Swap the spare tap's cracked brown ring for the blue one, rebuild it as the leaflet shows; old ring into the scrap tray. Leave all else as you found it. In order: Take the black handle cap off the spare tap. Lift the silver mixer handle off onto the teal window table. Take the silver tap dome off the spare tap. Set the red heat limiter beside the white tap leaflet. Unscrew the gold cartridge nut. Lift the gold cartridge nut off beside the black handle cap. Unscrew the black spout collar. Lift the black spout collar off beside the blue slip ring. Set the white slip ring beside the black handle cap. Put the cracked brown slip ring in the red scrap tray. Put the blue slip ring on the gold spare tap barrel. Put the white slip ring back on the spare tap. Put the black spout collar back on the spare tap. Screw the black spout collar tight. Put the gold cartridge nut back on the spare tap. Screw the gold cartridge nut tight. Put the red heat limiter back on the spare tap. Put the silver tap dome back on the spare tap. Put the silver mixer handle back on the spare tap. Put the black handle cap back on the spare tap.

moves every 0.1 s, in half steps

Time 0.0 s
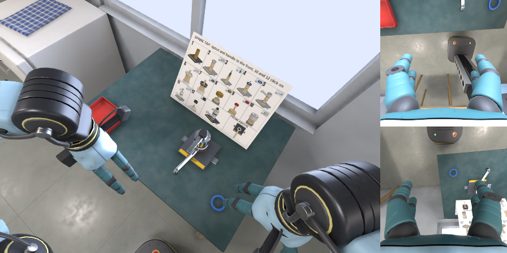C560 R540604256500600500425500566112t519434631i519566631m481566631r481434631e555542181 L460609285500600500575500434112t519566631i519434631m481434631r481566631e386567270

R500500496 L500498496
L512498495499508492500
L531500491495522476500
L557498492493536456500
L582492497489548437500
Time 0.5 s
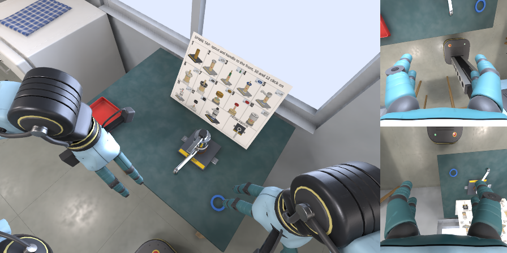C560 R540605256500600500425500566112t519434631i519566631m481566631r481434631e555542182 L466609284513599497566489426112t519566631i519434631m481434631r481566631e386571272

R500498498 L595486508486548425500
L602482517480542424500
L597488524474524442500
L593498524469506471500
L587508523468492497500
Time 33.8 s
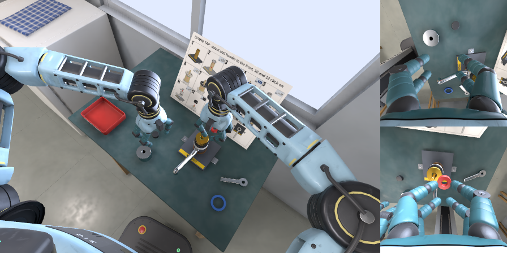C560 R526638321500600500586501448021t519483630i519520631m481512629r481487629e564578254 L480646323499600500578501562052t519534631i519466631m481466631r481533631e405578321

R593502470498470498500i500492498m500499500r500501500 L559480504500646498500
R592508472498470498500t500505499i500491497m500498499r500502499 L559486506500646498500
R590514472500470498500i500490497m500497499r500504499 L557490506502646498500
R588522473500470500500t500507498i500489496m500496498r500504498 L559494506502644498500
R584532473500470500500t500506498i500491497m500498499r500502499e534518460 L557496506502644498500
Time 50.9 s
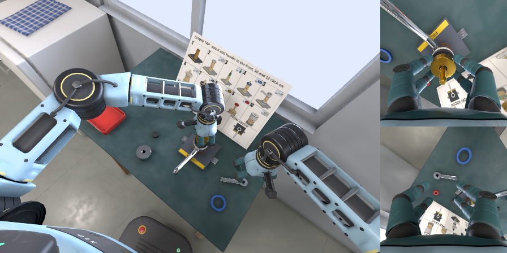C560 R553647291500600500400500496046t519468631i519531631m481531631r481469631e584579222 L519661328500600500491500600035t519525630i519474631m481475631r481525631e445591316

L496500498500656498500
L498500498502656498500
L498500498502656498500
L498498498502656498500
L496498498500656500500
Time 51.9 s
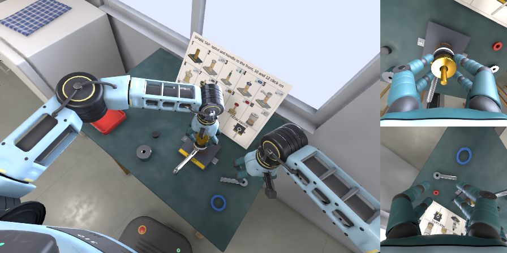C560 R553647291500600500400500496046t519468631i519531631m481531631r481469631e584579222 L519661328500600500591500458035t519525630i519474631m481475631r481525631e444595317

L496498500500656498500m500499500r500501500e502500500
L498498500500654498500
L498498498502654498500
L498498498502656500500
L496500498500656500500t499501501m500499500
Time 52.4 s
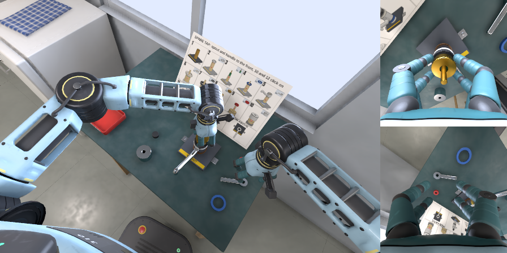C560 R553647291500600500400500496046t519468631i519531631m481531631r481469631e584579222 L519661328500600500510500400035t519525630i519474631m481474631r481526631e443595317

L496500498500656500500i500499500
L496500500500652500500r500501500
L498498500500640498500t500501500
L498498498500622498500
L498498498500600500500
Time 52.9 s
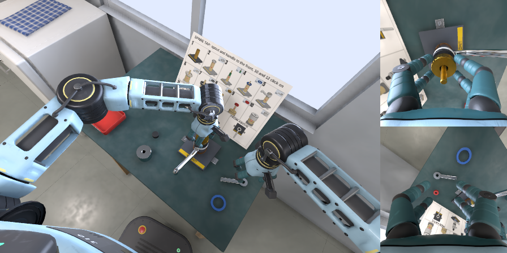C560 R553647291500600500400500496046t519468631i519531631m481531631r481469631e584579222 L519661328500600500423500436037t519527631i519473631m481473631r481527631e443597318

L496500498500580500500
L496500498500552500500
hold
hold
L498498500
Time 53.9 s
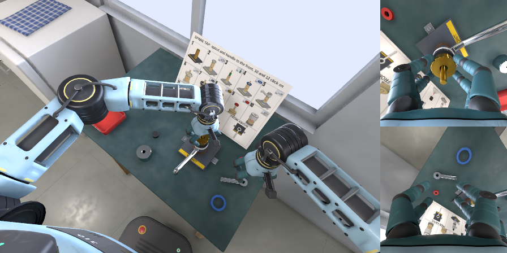C560 R553647291500600500400500496046t519468631i519531631m481531631r481469631e584579222 L519661328500600500406500467033t519524631i519475631m481476631r481525631e443597317

L496498498500426500500t500501500i500499500m500501500r500496500
L498498498500390500500m500499500r500496500
L498498498500366500500t500497499i500504499m500504499r500498499
L498498498500352500500t500491498i500512497m500511497r500492498
L498498498500348500500t500487497i500518495m500518495r500484495
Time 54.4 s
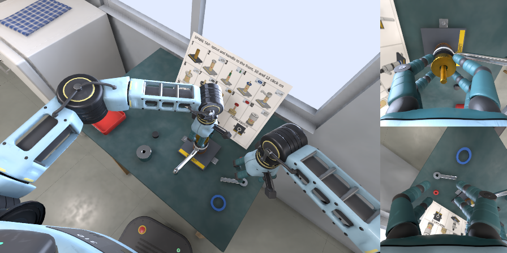C560 R553647291500600500400500496046t519468631i519531631m481531631r481469631e584579222 L519661328500600500447500415031t519524631i519477631m481478631r481522631e443597317

L498498498500346500500i500518495m500518494r500482494
L498498498500344500500t500488496e502488498
L498498500500344500500i500516495
L498498500500344500500
L498498500500344502500
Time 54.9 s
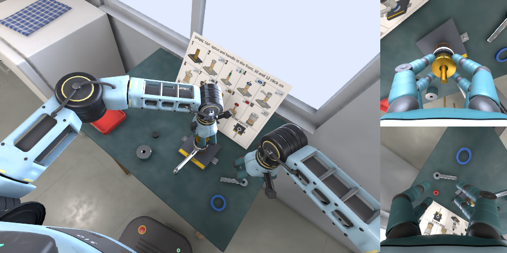C560 R553647291500600500400500496046t519468631i519531631m481531631r481469631e584580222 L519661328500600500546500411029t519522631i519478631m481479631r481521631e443595317

L498498500500344502500
L498498500500344502500
L498498502500344500500
L498498502500344500500
L496498502500344500500
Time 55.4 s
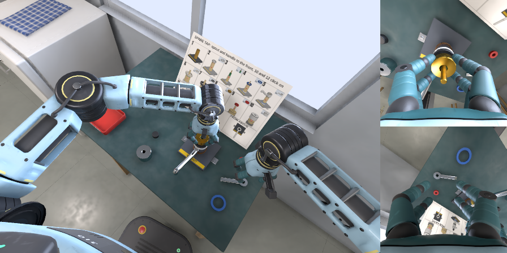C560 R553647291500600500400500496046t519468631i519531631m481531631r481469631e584580222 L519661328500600500600500495029t519522630i519478631m481479631r481521631e444594317

L496498502500344502500
L496498502500344502500
L496498502500344502500
L494498501500344502500
L494498501500344500500
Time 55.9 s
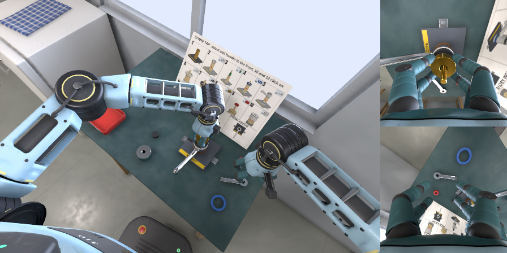C560 R553647291500600500400500496046t519468631i519531631m481531631r481469631e583580222 L519661328500600500554500584029t519522630i519478631m481479631r481520631e444593317

L494498501500344500500
L494498501500344500500
L494498501500342502500e507484493
L494498499500344502500
L494498499500344502500
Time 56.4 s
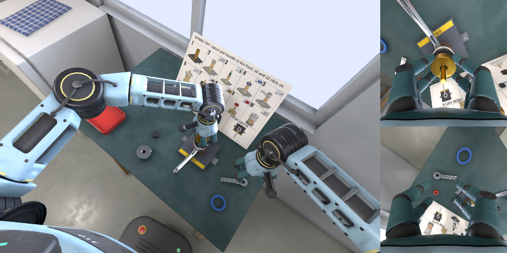C560 R553647291500600500400500496046t519468631i519531631m481531631r481469631e584580222 L519661328500600500455500589029t519522630i519477631m481479631r481520630e445590316

L494498499500346500500
L494498499500356500500t499489497i500517494
L496498498500394500500
hold
hold
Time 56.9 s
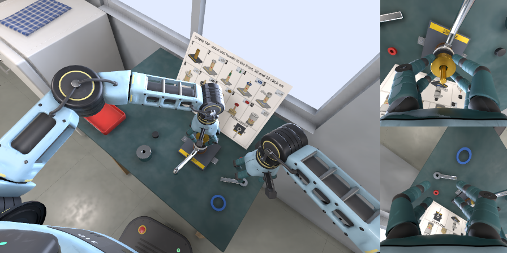C560 R553647291500600500400500496046t519468631i519531631m481531631r481469631e584580222 L519661328500600500403500525029t519522630i519477631m481479631r481520630e445588316

Lt500491497i501515495m501514495r501487495
Lt500493498i501512496m501511496r501490496
hold
Lt500494499i500509498m500508498r500492498
L496498496500502500500t500498499i500503499m500503499r500497499
L496498496500508500500t500501500i500499500m500499500r500501500
L496500496500534500500t500503500i500497500m500497500r500503500
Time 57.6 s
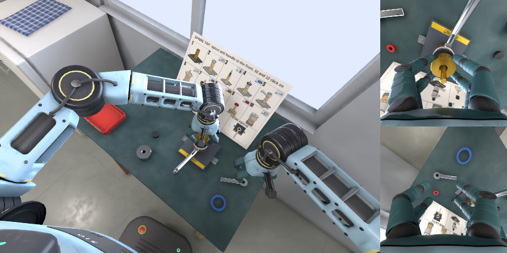C560 R553647291500600500400500496046t519468631i519531631m481531631r481469631e584580222 L519661328500600500403500523032t519523630i519476631m481477631r481522630e445588316

L496500498500566500500
L496500498500602500500
L498498498500628500500
L498498498500644498500
L498498498500652498500
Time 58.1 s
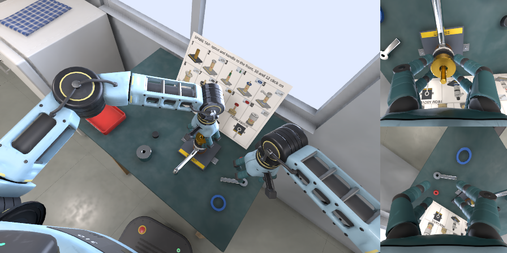C560 R553647291500600500400500496046t519468631i519531631m481531631r481469631e584580222 L519661328500600500436500576036t519526631i519474631m481475631r481524631e445589316

L496500498500654498500
L496498500500656500500
L496500498500656500500
L498498498500656500500
L498500498502656498500
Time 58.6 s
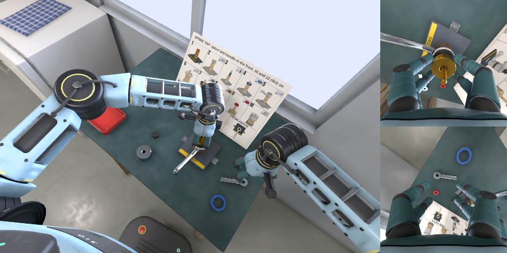C560 R553647291500600500400500496046t519468631i519531631m481531631r481469631e584580222 L519661328499600500533501594036t519526631i519474631m481475631r481525631e445592317

L498498498502656498500
L496498498502656498500
L496498498500656500500
L496500500500656500500
L498500500500656498500
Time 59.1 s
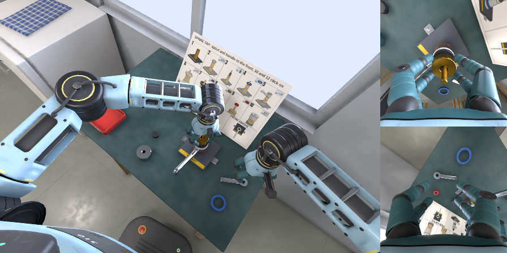C560 R553647291500600500400500496046t519468631i519531631m481531631r481469631e584580222 L519661328499600500598500519036t519526631i519474631m481475631r481525631e444594317

L498500498500656498500
L496498498500656498500
L496498498500654498500r500499500e500502500
L496498498500654498500
L498498500500654498500
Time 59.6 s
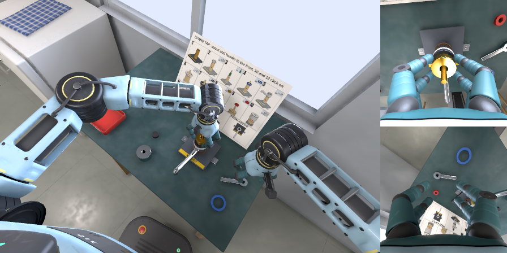C560 R553647291500600500400500496046t519468631i519531631m481531631r481469631e584580222 L519661328500600500566500425036t519526631i519474631m481475631r481525631e444595317

L498498500500656500500
L496500500502656500500
L496500498500656498500
L498500498500656498500
L498498500500654498500
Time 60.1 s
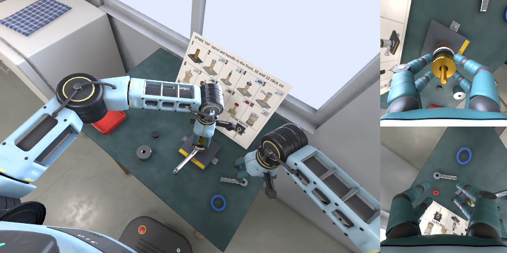C560 R553647291500600500400500496046t519468631i519531631m481531631r481469631e584580222 L519661328500600500468500405036t519526631i519474631m481475631r481524631e443596317

L498498500500638500500m500499500r500502500
L496498498500620500500
L496500498500598500500
L496500498500578500500m500499500
L498498498500552500500t500501500
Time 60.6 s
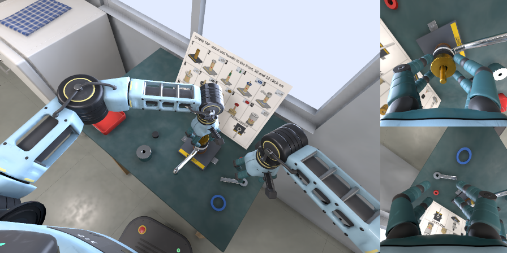C560 R553647291500600500400500496046t519468631i519531631m481531631r481469631e584580222 L519661328500600500410500456036t519526631i519474631m481474631r481526631e443597318

L498498498i500499500
hold
Lr500501500
hold
hold
L496498500500498498500t499496500i500505500m500504500r500496500
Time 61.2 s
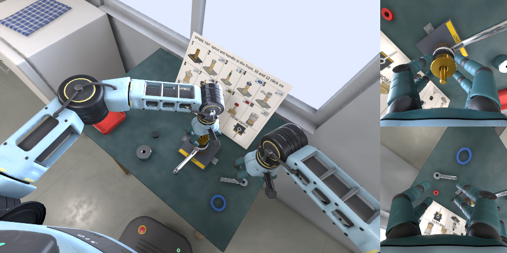C560 R553647291500600500400500496046t519468631i519531631m481531631r481469631e584580222 L519661328500600500405499468038t519527631i519473631m481474631r481527631e444597317

L498498500500490498500
L498498500500460500500t500496500m500504500r500496500
L496498498500426500500t500501500i500499500m500504500r500496500
L496498498500390500500t500498499i500504499m500503499
L496498498500366500500t500493498i500511497m500510497r500491497
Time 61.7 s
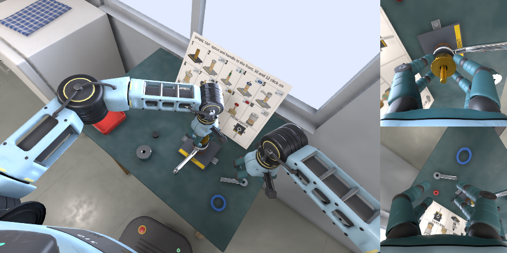C560 R553647291500600500400500496046t519468631i519531631m481531631r481469631e584580222 L519661328500600500425500434032t519524630i519476631m481477631r481522631e443597318

L498498498500352500500t500488497i500518495m500516495r500485495e504488498
L498498498500348500500t500488497i500518494m500517494r500484494
L498498498500346500500r500485495
L498498498500344500500m500515495
L498498498500344500500
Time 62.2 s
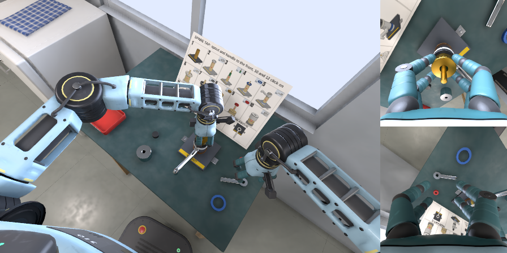C560 R553647291500600500400500496046t519468631i519531631m481531631r481469631e584580222 L519661328500600500517500402028t519522630i519478631m481479630r481521630e443595317

L498498498500344502500
L498498498500344502500
L498498500500344502500
L498498500500344500500
L498498500500344500500
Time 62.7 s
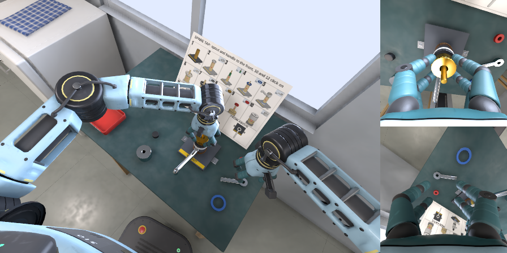C560 R553647291500600500400500496046t519468631i519531631m481531631r481469631e584580222 L519661328500600500594500465028t519522630i519478631m481479630r481521630e444594317

L498498500500344500500
L498498500500344500500
L498498500500344502500
L496498500500344502500
L496498500500344502500
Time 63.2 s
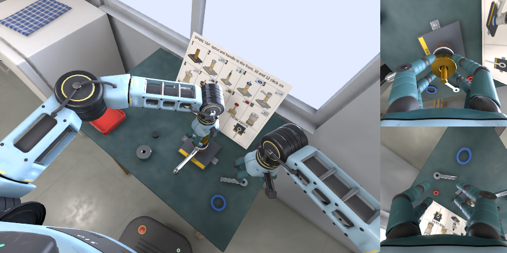C560 R553647291500600500400500496046t519468631i519531631m481531631r481469631e584580222 L519661328500600500577500563028t519522630i519478631m481479630r481521630e444593317

L496498500500344500500
L496498500500344500500
L496498500500344500500
L496498500500344500500e510484495
L496498500500344500500
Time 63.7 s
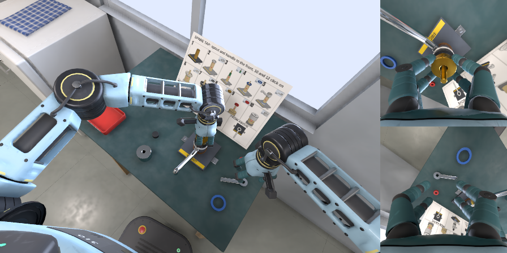C560 R553647291500600500400500496046t519468631i519531631m481531631r481469631e584579222 L519661328500600500484500599028t519522630i519478631m481479630r481521630e445591317

L496498500500344500500
L496498500498344500500
L496498500498346500500
L496498498500356500500
L496498498500394500500
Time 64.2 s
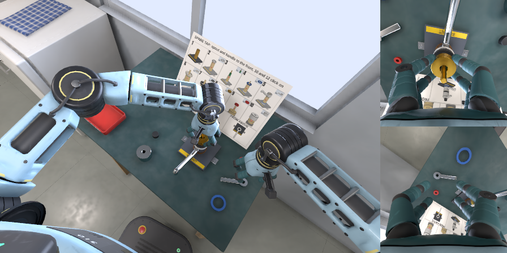C560 R553647291500600500400500496046t519468631i519531631m481531631r481469631e584579222 L519661328500600500408500539028t519522630i519478631m481479630r481521630e445588316

hold
hold
Lt499492498i501514496m501513496r501488496
L496498498500498500500t499494499i501511497m501510497r501490497
Li501511496m501510497r501490497
Lt500495499i501509498m501508498r501493498
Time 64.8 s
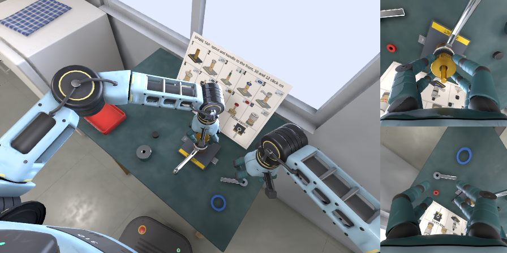C560 R553647291500600500400500496046t519468631i519531631m481531631r481469631e584579222 L519661328500600500402500522029t519522631i519478631m481479631r481521630e445588316

L496498498500502500500t500498499i500503499m500503499r500498499
L496498498500508500500t500501500i500499500m500499500r500501500
L496500498500534500500t500503500i500497500m500497500r500503500
L496500498500566500500
L496500498500602498500
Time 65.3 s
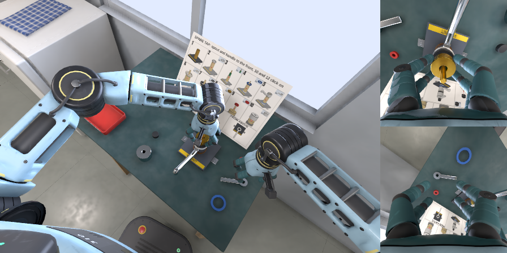C560 R553647291500600500400500496046t519468631i519531631m481531631r481469631e584579222 L519661328500600500409500541035t519525631i519474631m481475631r481524630e445588316

L498498498500628498500
L498498498500644498500
L498498498500652500500
L498498498500656500500
L496500498502656500500
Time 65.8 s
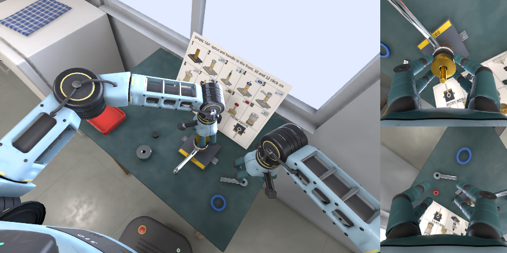C560 R553647291500600500400500496046t519468631i519531631m481531631r481469631e584579222 L519661328499600500482500598035t519526631i519474631m481475631r481525630e445591316

L496500498500656498500
L496500498500656498500
L496498498500656498500
L498498498502656498500
L498498498502656498500
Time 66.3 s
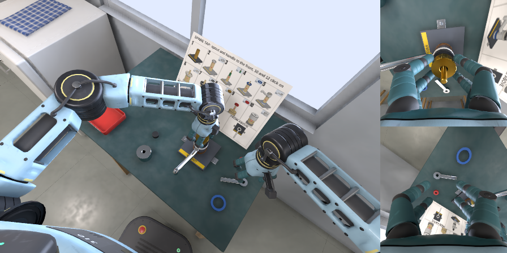C560 R553647291500600500400500496046t519468631i519531631m481531631r481469631e584579222 L519661328500600500576500565035t519526631i519474631m481475631r481525630e444593317

L498500498500656498500
L498498500500656500500
L496498500500656500500i500499500m500499500r500501500
L496498498502656498500
L496500498500656498500
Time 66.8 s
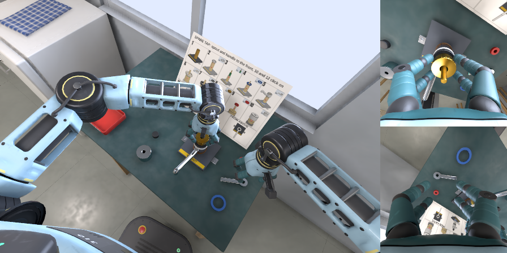C560 R553647291500600500400500496046t519468631i519531631m481531631r481469631e584579222 L519661328500600500594500467036t519526631i519474631m481474631r481526630e444594317

L496500498500654498500m500499500
L496500500500648500500t500501500
L498498500500626498500m500499500r500501500
L498498500500598498500
L498498498500562498500
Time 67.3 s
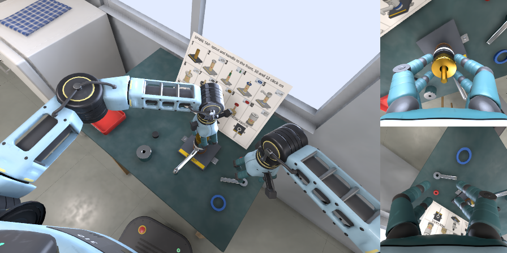C560 R553647291500600500400500496046t519468631i519531631m481531631r481469631e584579222 L519661328500600500536500407037t519526631i519473631m481473631r481527630e443596317

hold
hold
hold
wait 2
L496500498500496500500t500496500i500505500m500504500r500496500
L496498498500488500500
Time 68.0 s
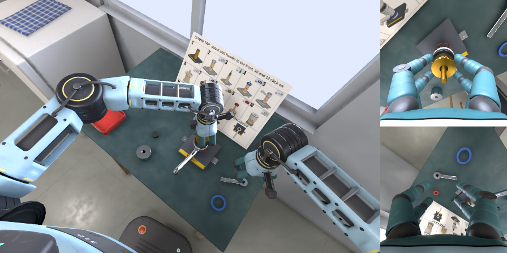C560 R553647291500600500400500496046t519468631i519531631m481531631r481469631e584579222 L519661328500600500527500404036t519526631i519474631m481474631r481526630e443596318

L496498498500460500500t500496500i500505500m500504500e504490498
L498498498500426500500t500501500i500499500m500504500r500500501
L498498500500390500500m500501500r500502500
R498498498 L498498498500366502500t500496499i500507498m500506499r500494499
L498498498500354502500t500490498i500515496m500513496r500486496
